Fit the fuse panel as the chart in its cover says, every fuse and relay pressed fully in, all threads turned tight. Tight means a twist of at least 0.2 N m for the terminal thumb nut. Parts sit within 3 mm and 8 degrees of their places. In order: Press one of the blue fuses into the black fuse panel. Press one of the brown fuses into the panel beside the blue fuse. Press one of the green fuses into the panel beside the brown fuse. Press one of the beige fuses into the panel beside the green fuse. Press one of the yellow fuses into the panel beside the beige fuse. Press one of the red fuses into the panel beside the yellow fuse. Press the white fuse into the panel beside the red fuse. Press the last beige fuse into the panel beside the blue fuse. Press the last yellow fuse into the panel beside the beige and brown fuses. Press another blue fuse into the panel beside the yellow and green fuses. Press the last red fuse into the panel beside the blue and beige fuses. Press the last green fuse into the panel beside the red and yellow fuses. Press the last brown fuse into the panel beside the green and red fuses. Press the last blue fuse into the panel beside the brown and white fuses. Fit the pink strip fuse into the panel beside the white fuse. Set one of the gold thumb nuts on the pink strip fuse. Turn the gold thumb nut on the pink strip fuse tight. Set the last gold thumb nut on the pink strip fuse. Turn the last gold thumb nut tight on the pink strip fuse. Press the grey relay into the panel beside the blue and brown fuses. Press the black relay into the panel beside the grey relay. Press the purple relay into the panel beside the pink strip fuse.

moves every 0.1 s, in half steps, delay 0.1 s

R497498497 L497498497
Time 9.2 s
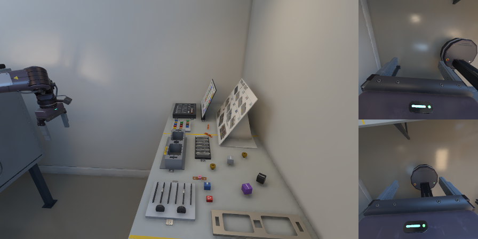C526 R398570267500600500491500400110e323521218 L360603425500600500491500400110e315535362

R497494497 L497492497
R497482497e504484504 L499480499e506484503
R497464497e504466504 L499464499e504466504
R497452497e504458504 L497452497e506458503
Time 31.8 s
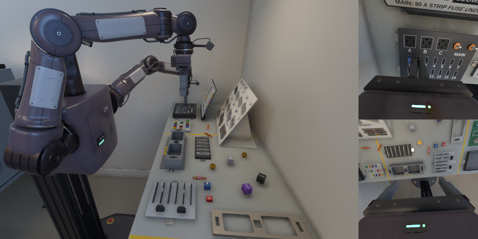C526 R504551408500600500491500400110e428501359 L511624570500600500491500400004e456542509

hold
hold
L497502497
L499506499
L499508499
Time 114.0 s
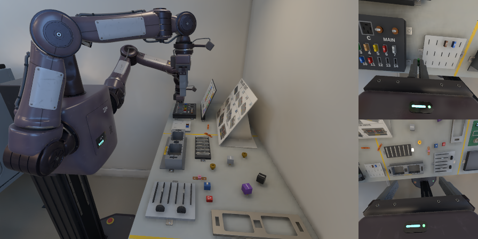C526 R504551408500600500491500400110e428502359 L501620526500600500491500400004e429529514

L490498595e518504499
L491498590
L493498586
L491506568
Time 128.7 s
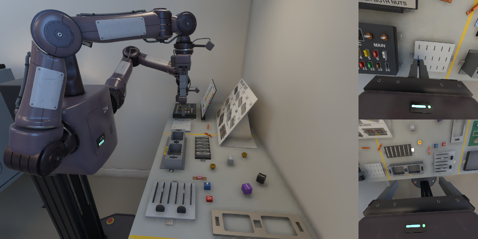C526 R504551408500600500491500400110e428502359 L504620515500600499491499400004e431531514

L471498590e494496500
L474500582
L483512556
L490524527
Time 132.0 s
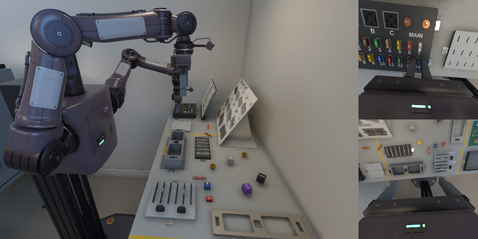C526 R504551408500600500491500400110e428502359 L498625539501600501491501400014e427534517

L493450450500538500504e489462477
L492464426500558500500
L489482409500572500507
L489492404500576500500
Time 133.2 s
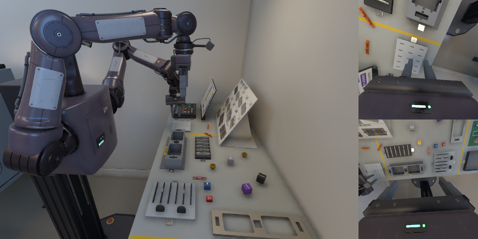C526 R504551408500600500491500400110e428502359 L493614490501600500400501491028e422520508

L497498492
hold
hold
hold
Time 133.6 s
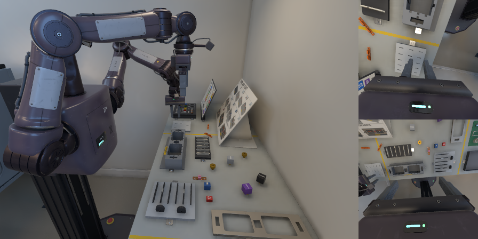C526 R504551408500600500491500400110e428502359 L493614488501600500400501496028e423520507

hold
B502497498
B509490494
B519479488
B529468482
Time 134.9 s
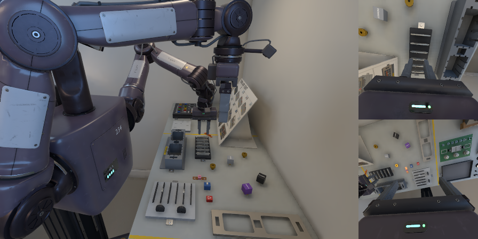C526 R529551355500600500477500403110e447502318 L529614436500600500400500510028e461520466

hold
hold
hold
hold
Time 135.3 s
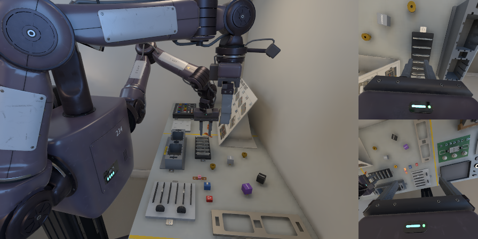C526 R529551355500600499477499403110e448502316 L530614435501600500401501510028e463520464

hold
hold
hold
hold
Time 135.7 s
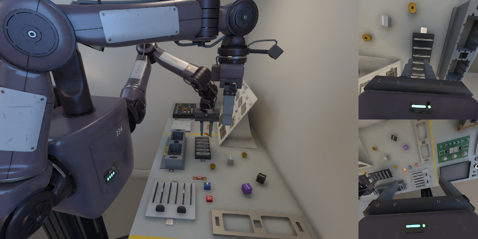C526 R530551353500600500477500403110e448502316 L530614434500600500401500510028e464520464

hold
L496498484500512500500
L490498467500528500500e513506501
L486498449500544500500e520510503
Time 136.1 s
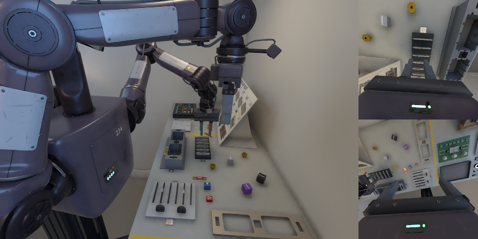C526 R530551354500600500477500403110e448502316 L530614434501600500401501514028e464520463

L482498436500558500500e523498492
L478498426500568500500e526492483
L478498421500574500500e533498485
L478498418500576500500e540500483
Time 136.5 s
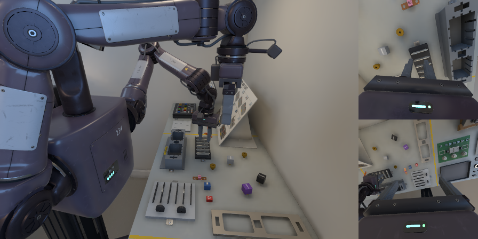C526 R530551354500600500477500403110e448502316 L527614420500600500415500553028e467520462

L479498419500574500500e541498479
L479500419500574500500e547502476
L479500419500574500500e552508476
L479506419500574500500e557508472
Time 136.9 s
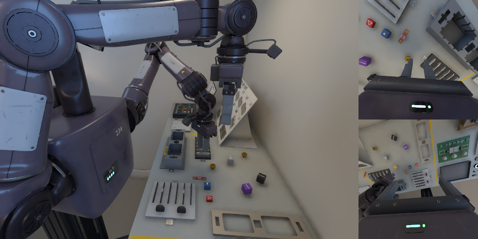C526 R530551354500600500477500403110e448502316 L522614403500600501458500591028e476519458

L479516422499568501500e564518471
L485542445499548501500e565530478
L492564469499528499500e561538485
L496560487499512499500e547538493
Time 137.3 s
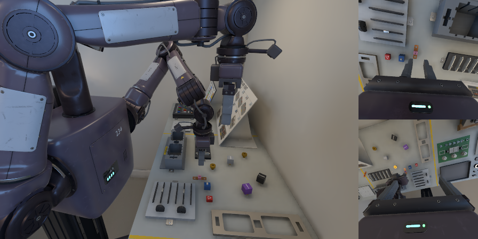C526 R530551354500600500477500403110e448502316 L519619387500600501505499600028e490523451

L497540497e528528497
L497518500
L496504499
hold
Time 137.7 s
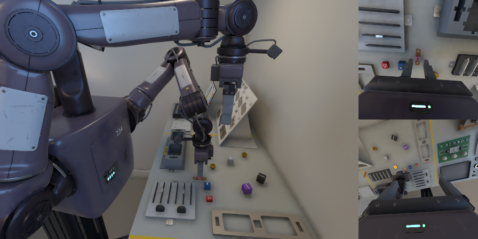C526 R530551354500600500477500403110e448502316 L518629386500600500510500599028e496529450

hold
hold
hold
hold
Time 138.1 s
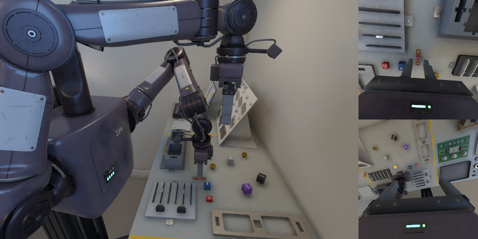C526 R530551354500600500477500403110e448502316 L518629386500600500510500599028e496529450

L499500499
hold
hold
L499498499
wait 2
L499512499500498500500
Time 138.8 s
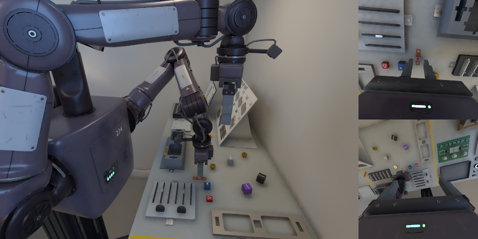C526 R530551354500600500477500403110e448502316 L519629386500600500510500599028e497529450

L497526497500496500500
L496530499
L496528499
L496516499
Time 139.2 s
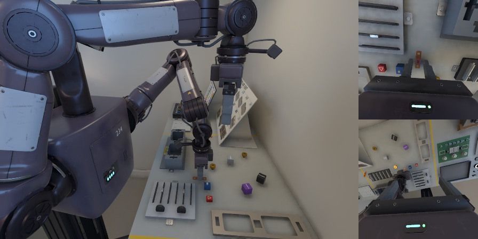C526 R530551354500600500477500403110e448502316 L519635386500600500508500600028e499530449

L499504499
hold
hold
L497498500500500500472
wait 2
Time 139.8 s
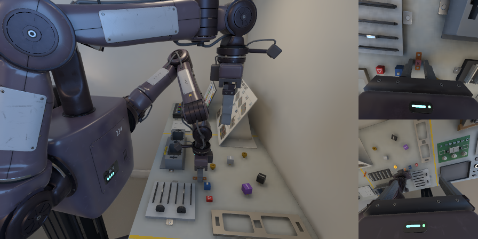C526 R530551354500600500477500403110e448502316 L519636386500600500509500600028e500531449

hold
hold
hold
L497496497
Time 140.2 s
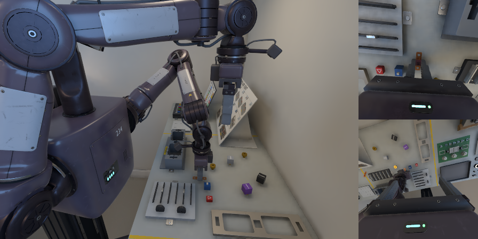C526 R530551354500600500477500403110e448502316 L518636386500600500509500600014e500531449

L497482497
L499462499
L497434500
L497414506500498500500e463480522
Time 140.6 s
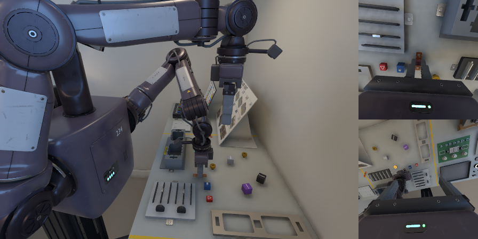C526 R530551354500600500477500403110e448502316 L519628386500600500508500600014e496528451

L497416531500490500500e453492538
L500432559500482500500e439496549
L500462585501476501500e430498552
L500486599503470500500e426500548
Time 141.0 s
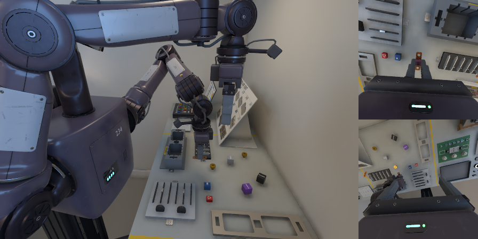C526 R530551354500600500477500403110e448502316 L519614395500600499499501600014e486527458

L500496602503470500500e423502542
L500498602501470499500e422500532
L498500603501470499500e421490519
L498500603503470500500e424476502
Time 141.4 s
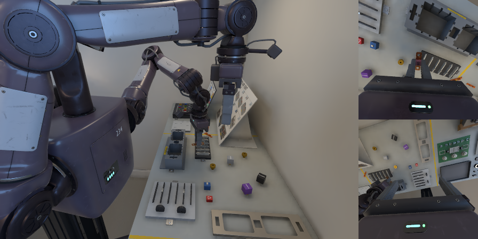C526 R530551354500600500477500403110e448502316 L519614420500600499474501597014e464527470

L500498605503468500500e434476495
L501498606503468500500e445490501
L501498606501470499500e458500503
L500498607501470499500
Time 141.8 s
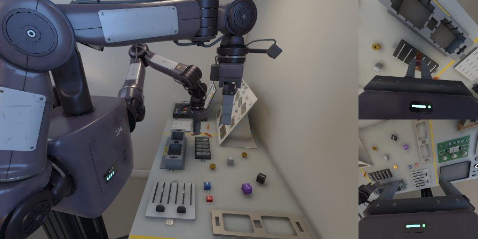C526 R530551354500600500477500403110e448502316 L519614440500600499455501589014e453525470

L498498606503468500500
L498498603503468500500
L500498602503470500500
L501498603503470500500
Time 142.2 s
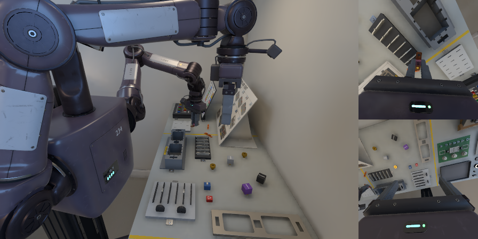C526 R530551354500600500477500403110e448502316 L519614466500600499433500574014e446525470

L500498605501470499500
L498498603501470499500
L498498603503470500500
L500498602501470501500
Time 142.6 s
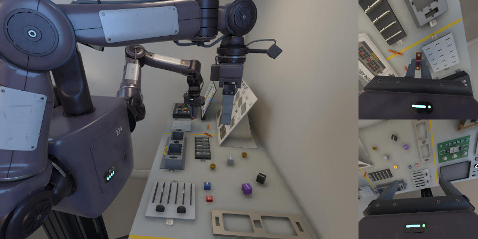C526 R530551354500600500477500403110e448502316 L520614486500600500419500559014e447526470

L501498600500470500500
L500498602501470499500
L498498603501470499500
L498496600501470499500
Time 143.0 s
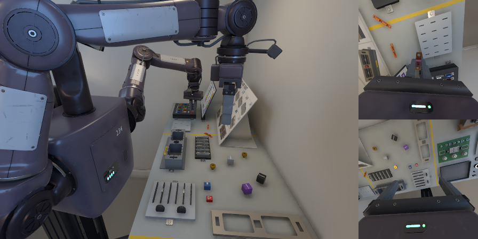C526 R530551354500600500477500403110e448502316 L520614509500600499408500539014e454528472

L498498600503470500500
L500500599501470501500
L501508592500472500500
L500520579501476499500
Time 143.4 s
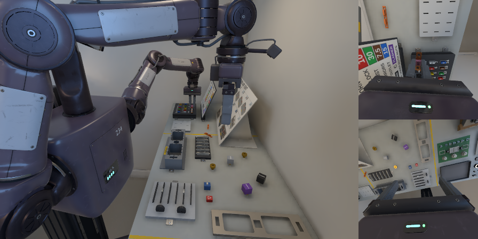C526 R530551354500600500477500403110e448502316 L520614531499600499401500517014e469534473

L497530548e537536503
L496532516501496499500
L497518497
hold
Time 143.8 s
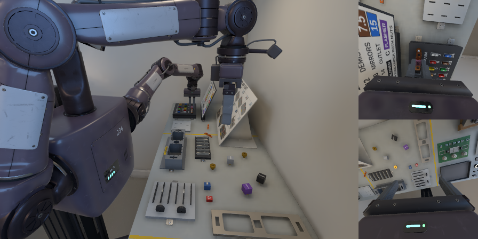C526 R530551354500600500477500403110e448501316 L520621541500600499400500509014e478541473

hold
hold
hold
L496498499
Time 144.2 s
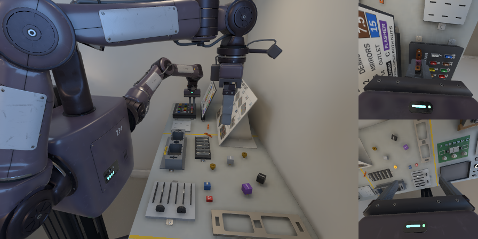C526 R530551354500600500477500403110e448502316 L521621540500600500400500509014e477542474

hold
hold
L496502496
L496508493
L496508493
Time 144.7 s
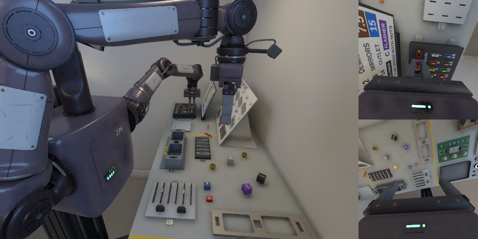C526 R530551354500600500477500403110e448502316 L521621540500600500400500509014e477542474

L496504496
L496504499
L497506497
L497510497
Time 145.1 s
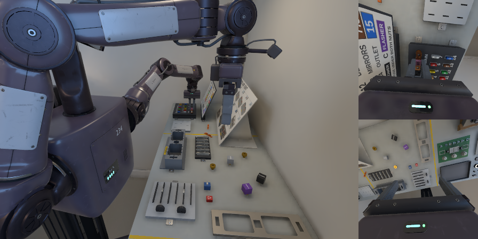C526 R530551354500600500477500403110e448502316 L520623540500600500400500509014e477542474

L497514497
L497514497
L496512496
hold
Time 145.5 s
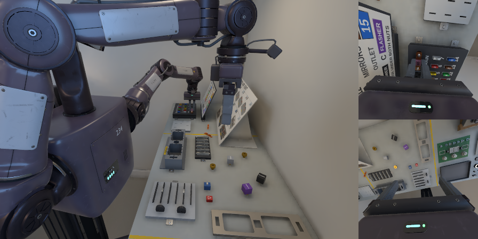C526 R530551354500600500477500403110e448502316 L521626540500600500400500509014e476544475

hold
hold
L496500499
L496498499501500499510
hold
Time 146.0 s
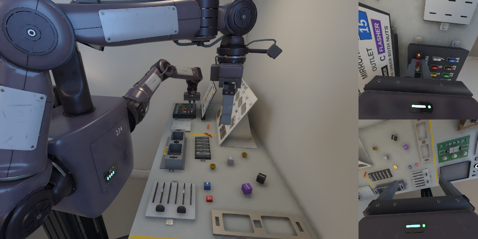C526 R530551354500600500477500403110e448502316 L520627540500600500400500509014e476544475

L496498496500500500500
hold
hold
hold
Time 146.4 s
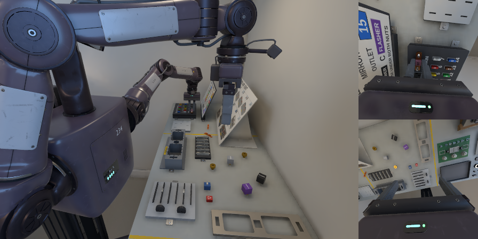C526 R530551354500600500477500403110e448502316 L520627540500600500400500509024e476544475

hold
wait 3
L496496496
hold
hold
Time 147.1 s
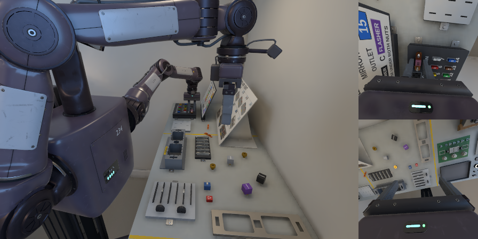C526 R530551354500600500477500403110e448502316 L520626540500600500400500509024e475544475

hold
L496480496
L496460493500498500503
L497450472500490500500
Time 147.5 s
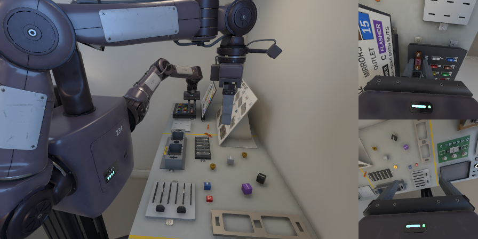C526 R530551354500600500477500403110e448502316 L520624540500600500400500508024e475543475

L497452446500480500504
L496466425500470500500e446464497
L495486412500466500506e439468498
L496494408500464500500e445470496
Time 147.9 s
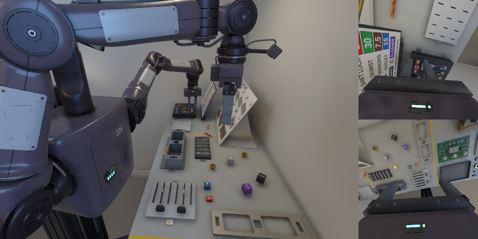C526 R530551354500600500477500403110e448502316 L520616527500600500400500491030e468535474

L496496408500462500500e453476496
L498496407500462500500e463478491
L499496408499464501505e469488494
L498494409499464501500e475488494
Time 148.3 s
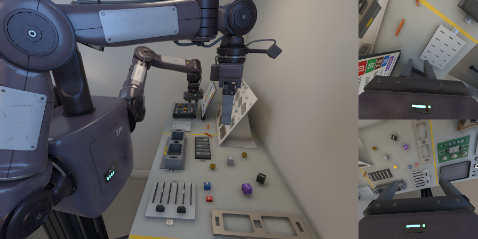C526 R530551354500600500477500403110e448502316 L520615505500600501408500461035e453528472

L498496409499462499500e479488493
L498496412499464499500e483496497
L496496417499466501503
L497496435499474501500
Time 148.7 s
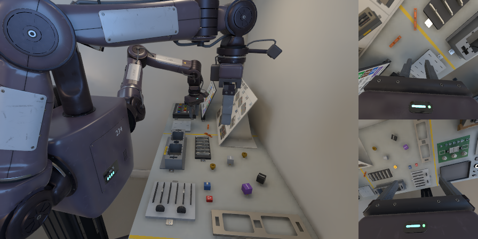C526 R530551354500600500477500403110e448502316 L520615488500600501420501440038e449526471

L499498456500482500500e499498499
L497498477499490499500e503494494
hold
hold
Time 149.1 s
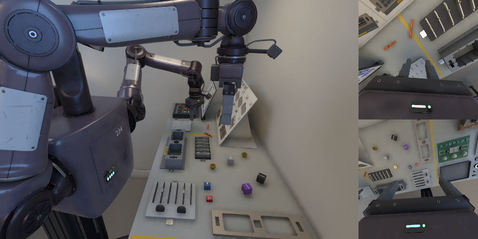C526 R530551354500600500477500403110e448502316 L520614480500600500428500431038e447526471

hold
L499498499
hold
L499498499
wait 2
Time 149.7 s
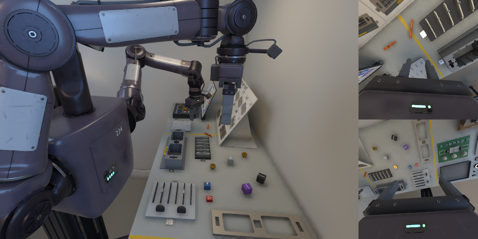C526 R530551354500600500477500403110e448502316 L520614481500600500428500431038e447526471

B499499496
L499498499 B495498485
B490496470
B486494455
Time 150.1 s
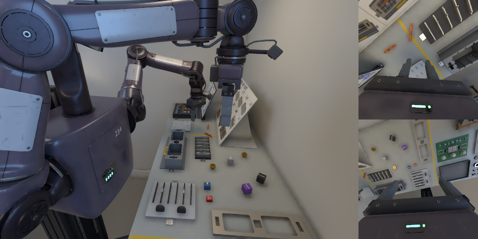C526 R528551351499600500474499403110e446502315 L523615477500600500426500433038e448526470

B482492444
B479492436
B477491431
B477491430
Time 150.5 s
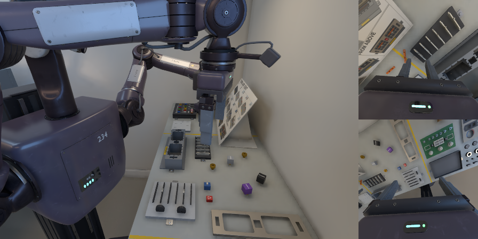C526 R513551327500600500455500411110e425502309 L534614452500600500413500450038e461526460

B478492433
B481493440
B484494451
B489495464
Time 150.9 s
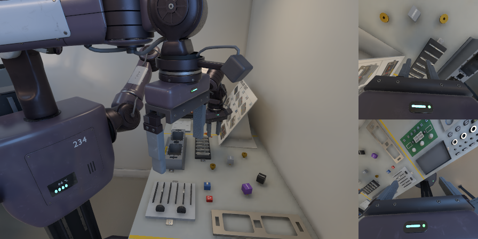C526 R498551311500600500440500420110e410502308 L540614431500600500406500465038e468526452

B494497479
hold
hold
hold
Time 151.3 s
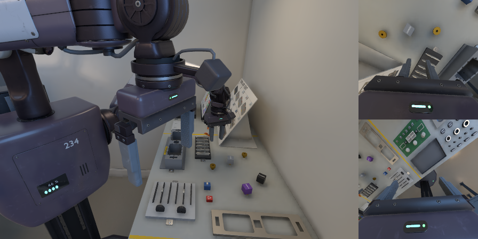C526 R493551306500600500436500423110e403502308 L541614424500600500405500470038e471526447

hold
hold
hold
hold
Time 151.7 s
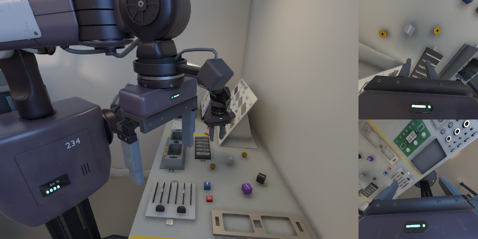C526 R493551306500600500436500423110e403502308 L541614424500600500405500470038e471526447

hold
L510500496500494500500
L526502489500486500500
L544506482500476500500e548500472
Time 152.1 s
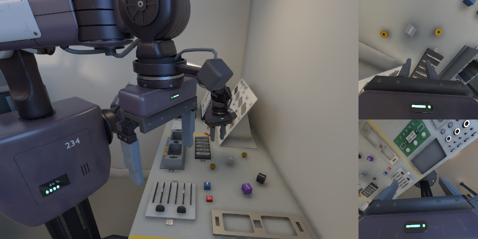C526 R493551306500600500436500423110e403502308 L543614423500600500406500467038e472527447

L559508478500470500500e561500462
L569508473500466500500e569512459
L572510473500464500500e572520459
L571510475501462499500e569520454
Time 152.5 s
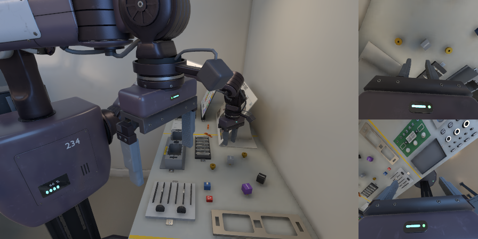C526 R493551306500600500436500423110e403502308 L559617417499600500418499443038e488529438

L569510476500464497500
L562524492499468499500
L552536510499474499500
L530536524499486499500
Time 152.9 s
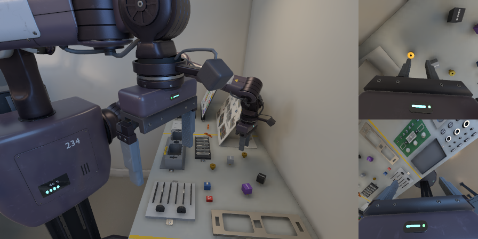C526 R493551306500600500436500423110e403502308 L572621415499600500433500426038e498532430

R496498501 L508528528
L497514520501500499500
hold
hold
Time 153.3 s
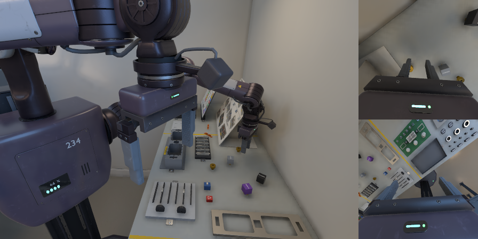C526 R493551306500600500436500423110e403502308 L575627420500600500436500423038e501536429

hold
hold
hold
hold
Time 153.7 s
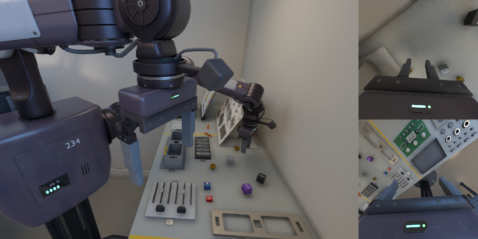C526 R493551306500600500436500423110e403502308 L575627420500600500436500423038e501536429

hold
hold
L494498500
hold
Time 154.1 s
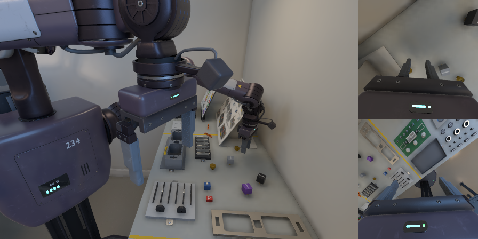C526 R493551306500600500436500423110e403502308 L575627420500600500436500423038e501536429

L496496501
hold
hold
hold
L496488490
